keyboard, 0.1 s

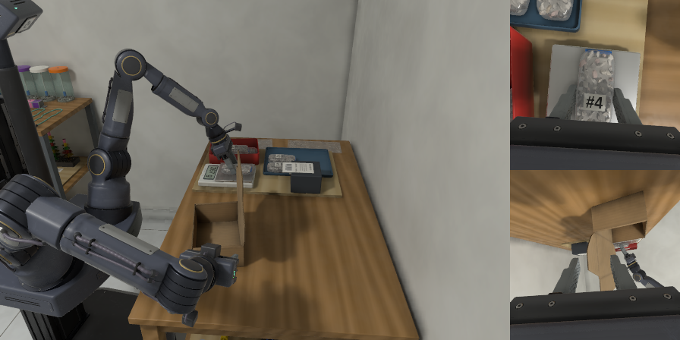R -73 570 627, 21 49 85, -97 -2 25, 45. L -80 676 1250, 42 91 -3, -7 1 -100, 52. Base. Camera 741, 0 48 88, 100 0 0

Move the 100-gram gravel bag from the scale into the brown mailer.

L> r19 x4
